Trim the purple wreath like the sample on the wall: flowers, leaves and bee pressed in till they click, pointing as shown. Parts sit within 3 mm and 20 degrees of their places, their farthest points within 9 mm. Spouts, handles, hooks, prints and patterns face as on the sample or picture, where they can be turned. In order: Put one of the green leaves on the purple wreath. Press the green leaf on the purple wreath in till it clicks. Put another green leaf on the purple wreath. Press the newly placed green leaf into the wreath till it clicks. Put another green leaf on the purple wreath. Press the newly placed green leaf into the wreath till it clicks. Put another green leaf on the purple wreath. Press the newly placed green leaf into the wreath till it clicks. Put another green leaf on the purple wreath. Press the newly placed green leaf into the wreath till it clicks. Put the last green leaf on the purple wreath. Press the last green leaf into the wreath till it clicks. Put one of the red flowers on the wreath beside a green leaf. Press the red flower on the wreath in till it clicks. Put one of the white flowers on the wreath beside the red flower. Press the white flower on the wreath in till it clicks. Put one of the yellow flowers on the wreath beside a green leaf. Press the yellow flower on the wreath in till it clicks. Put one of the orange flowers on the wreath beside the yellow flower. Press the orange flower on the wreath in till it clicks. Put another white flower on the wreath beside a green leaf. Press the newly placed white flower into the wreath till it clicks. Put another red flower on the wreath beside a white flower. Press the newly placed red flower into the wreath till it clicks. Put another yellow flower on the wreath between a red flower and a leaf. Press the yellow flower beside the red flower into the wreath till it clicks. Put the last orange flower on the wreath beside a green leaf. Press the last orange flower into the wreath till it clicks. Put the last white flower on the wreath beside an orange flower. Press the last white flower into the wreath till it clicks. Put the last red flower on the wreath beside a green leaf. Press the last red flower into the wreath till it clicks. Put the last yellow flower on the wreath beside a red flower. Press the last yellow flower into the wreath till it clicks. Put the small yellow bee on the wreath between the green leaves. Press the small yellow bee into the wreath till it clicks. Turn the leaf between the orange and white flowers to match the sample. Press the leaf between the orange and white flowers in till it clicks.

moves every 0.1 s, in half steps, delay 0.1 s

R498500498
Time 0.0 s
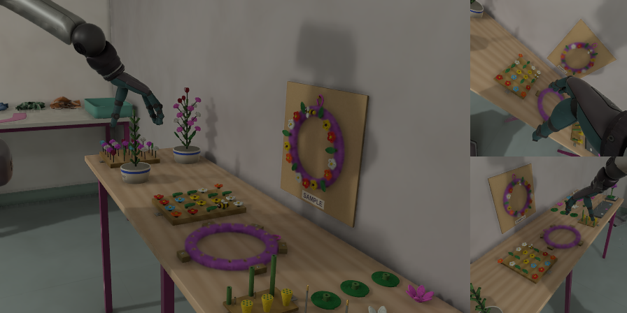C516 R436560540500600500585500552096t515488623i521606624m504606625r487607622l472604602e337466531

hold
Ri501500500r500489501l500498501
Ri502500500m501500500r500458494l502476507
R500498500m502500500r502436467l506446496
Rm502500500r503448447l507438468
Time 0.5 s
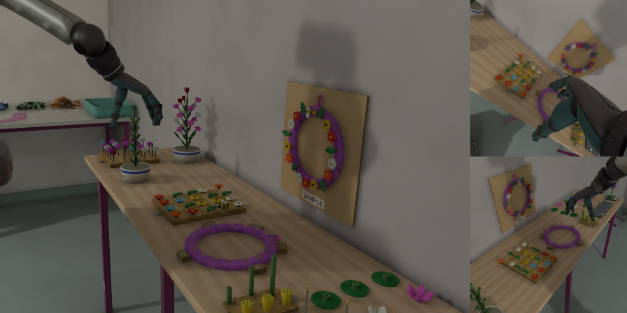C516 R436560540500600500585500552096t515488623i522605624m504606625r487578620l473590608e337466531

Ri501500500r502475456l504462454
Rl502488462
Rl500500484
Rr500501495l501500494
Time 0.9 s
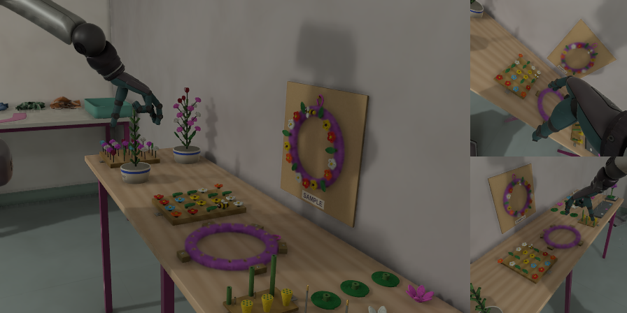C516 R436560540500600500585500552096t515488623i524605624m506606625r490539571l478539563e337466531

Rl500500498 B504498500
B513492500
B526484500
B539476500
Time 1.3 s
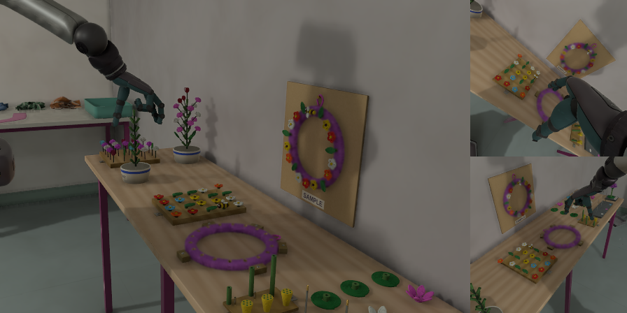C516 R438560540500600500585500552096t515488623i524605624m506606625r490540566l478539560e339466531

B548471500
B552468500
B552468500
B547471500
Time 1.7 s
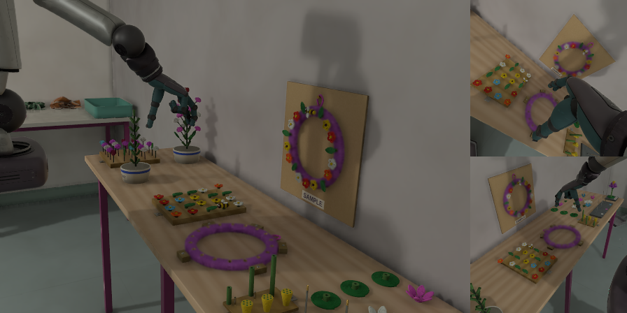C516 R459560540500600500585500552096t515488623i524605624m506606625r490540566l478539560e360466531

B539476500
B528483500
B515491500
hold
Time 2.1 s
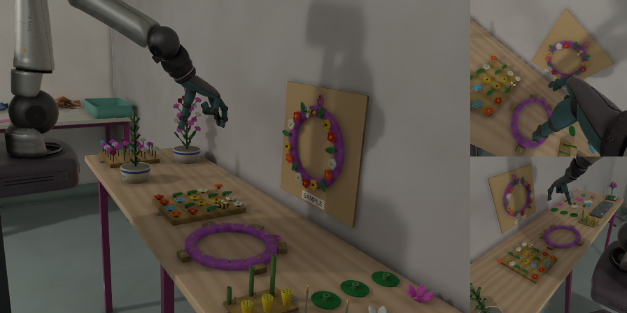C516 R480560540499600500585500552096t515488623i524605624m506606625r490540566l478539560e380466530

hold
hold
hold
hold
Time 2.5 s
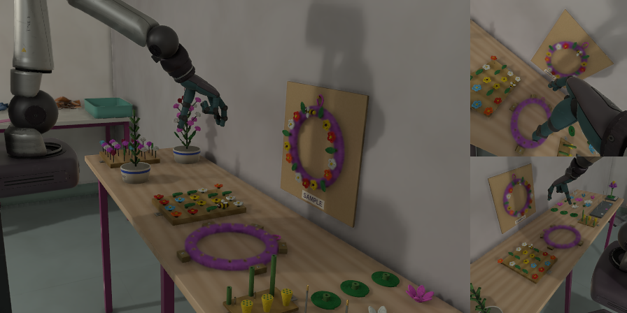C516 R480560540500600500585500552096t515488623i524605624m506606625r490540566l478539560e381466530

R500500498
hold
hold
hold
R502498500500500498500
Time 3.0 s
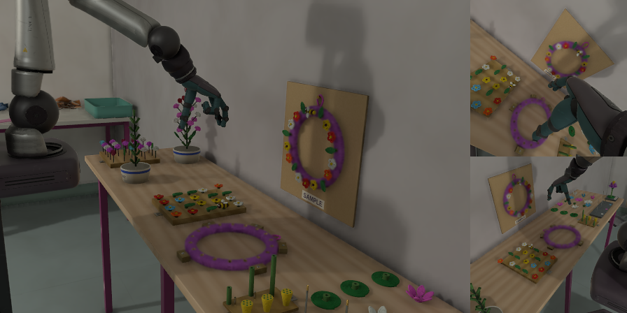C516 R480560540500600500585500552096t515488623i524605624m506606625r490540566l478539560e381466531

R510496504498498494500
R520490510496498486500
R532486515494498478500
R542478519493498470500
R550474521489498464500
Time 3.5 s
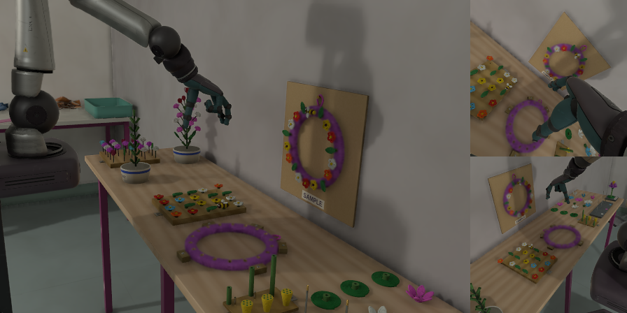C516 R482559541504600499585497553096t515488623i524605624m506606625r490540566l478539560e381466531

R556466521485500458500e494500506
R558460519481502454500e492500508
R558456513475508452500e490500508
R554454507471514451500e492500506
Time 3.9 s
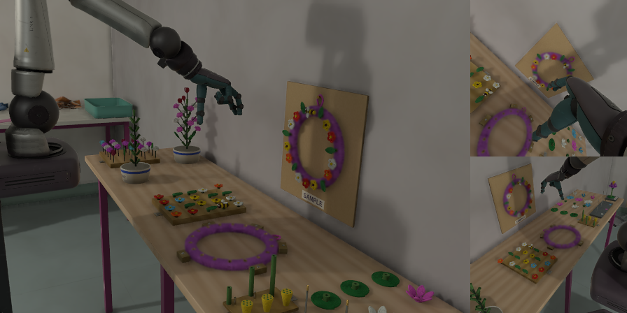C516 R492554544526596491582482554096t515488623i524605624m506606625r490540566l478539560e381466531

R546452499469522455500e492500506
R538450491471532461500
R530450485477544470500
R524452482488558476500
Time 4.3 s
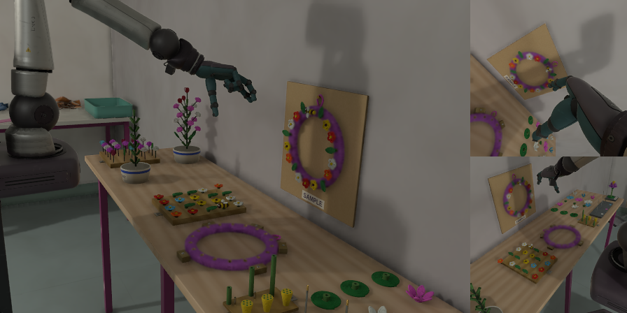C516 R502547544547584474581470550096t515488623i524605624m506606625r490540566l478539560e380466533

R516460488504572482500
R508472500524580488500
R500486518540584491500
R491502534552586493500
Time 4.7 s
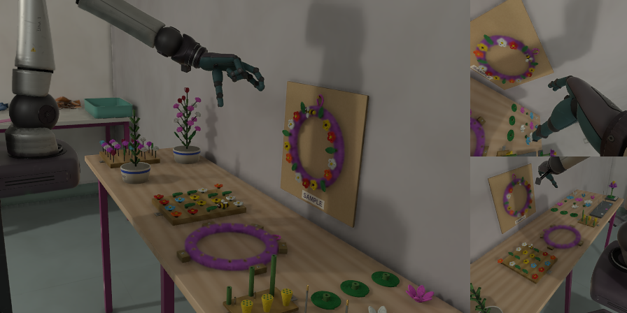C516 R505540542544579456590461520096t515488623i524605624m506606625r490540566l478539560e382467537

R485518550558586497500
R477534564558582499500
R469546573558578503500
R458554581554572507500
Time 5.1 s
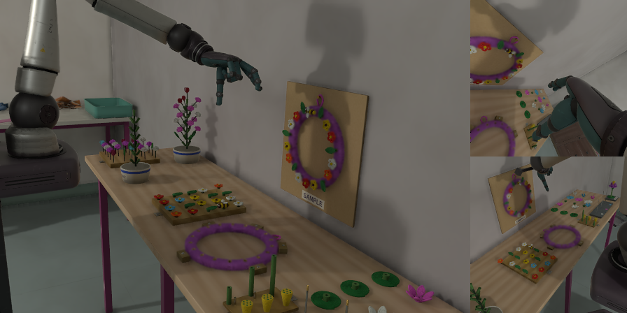C516 R503541549528589465586461467096t515488623i524605624m506606625r490540566l478539560e387469547

R452556583550566511500
R448556583544560515500
R448552579538552517500
R453546573530544517500
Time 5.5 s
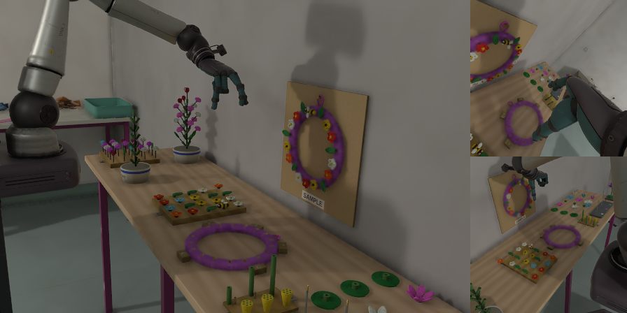C516 R497549561515597481570476432096t515488623i524605624m506606625r490540566l478539560e392473556

R457538563524536516500
R463530551520528514500
R473520535514520510500
R484512522510512506500
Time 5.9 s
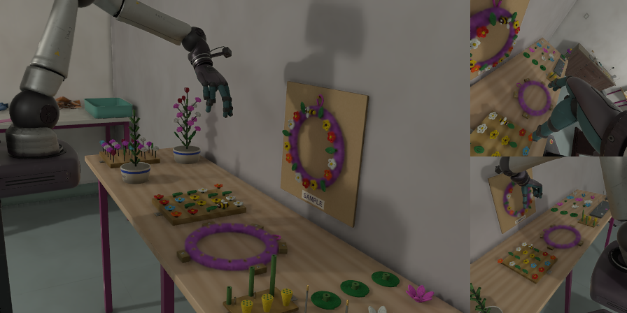C516 R488557574503600496551495414096t515488623i524605624m506606625r490540566l478539560e396476562

R490506508504506504500
R496502502
hold
hold
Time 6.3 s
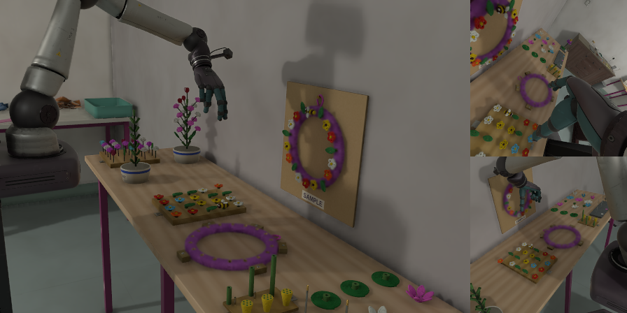C516 R486559577500600500546500411096t515488623i524605624m506606625r490540566l478539560e397477563

hold
hold
R498498496
R498496494
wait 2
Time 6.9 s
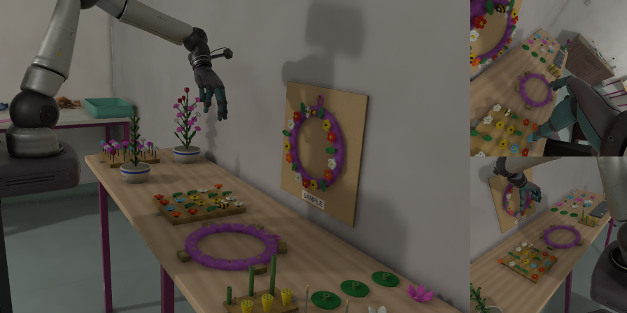C516 R486559577500600500546500411096t515488623i524605624m506606625r490540566l478539560e397477563

hold
R494500500500496500500t500503501i500496501m500496500
R488500502500494500500t500512501i500485501m500488500
Rm500488500
Rt500513500i500489500m500488500
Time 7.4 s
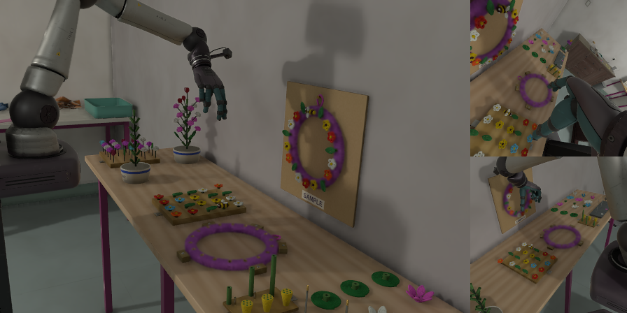C516 R486559577500600500547500412094t515492624i524599626m506602625r490540566l478539560e396476562

Rt500511500i500489500m500488500
Rt500513500i500488500m500488500
R498498498t500514500i500489500m500488500
Rt500512500i500488500m500488500
